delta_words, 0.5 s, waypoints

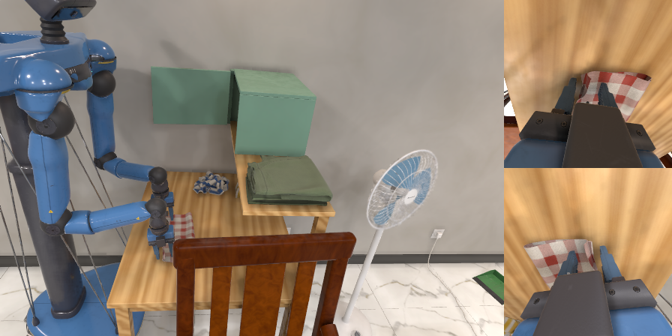R -248 916 927, 12 99 3, -97 12 -22, 44. L -298 915 1151, 12 99 2, 98 -12 18, 44. Base. Camera 932, 5 47 88, 99 -10 0

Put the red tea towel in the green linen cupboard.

R down 3 tipaway 0 L down 3 tipright 1 B500500500
